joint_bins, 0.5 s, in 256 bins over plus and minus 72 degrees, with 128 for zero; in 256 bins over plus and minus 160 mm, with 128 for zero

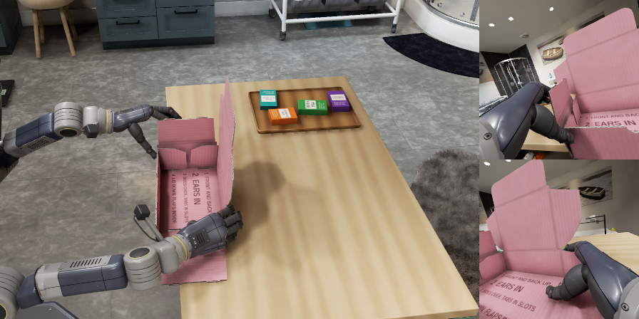R joints 25 21 -19 79 77 -47 -20, 610 -110 890, 30 81 -50, 90 -6 43, 62, tips 16 10 125, 21 86 125, 3 88 125, -12 90 122, -27 79 111. L joints -15 0 -6 122 -36 -51 50, 512 122 955, 68 -14 -72, -71 -34 -62, 85, tips 14 2 126, 21 -97 127, 4 -98 125, -12 -96 122, -28 -97 106. Torso joints 533. Base. Camera 524 -1054 1783, 12 79 -61, 99 -14 1

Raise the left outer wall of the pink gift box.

128 128 128 128 128 128 128 198 127 127 128 128 128 128 128 128 128 128 128 128 128 128 128 125 114 142 125 157 172 90 208 128 127 128 128 128 128 128 129 127 128 128 128 128 129 129 128 128 128 128
